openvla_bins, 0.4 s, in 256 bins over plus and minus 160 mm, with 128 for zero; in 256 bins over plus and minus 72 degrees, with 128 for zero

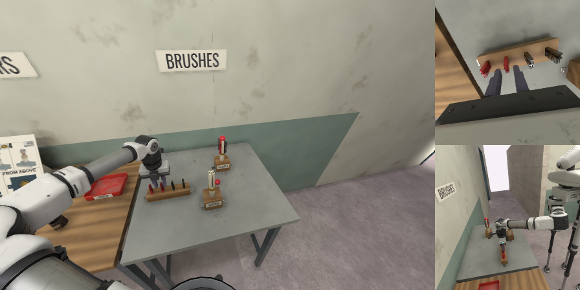R -261 179 663, -1 80 59, 98 -12 18, 26. Base. Camera 629, 0 -81 -59

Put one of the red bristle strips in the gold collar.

128 142 138 128 128 128 55 128 128 128
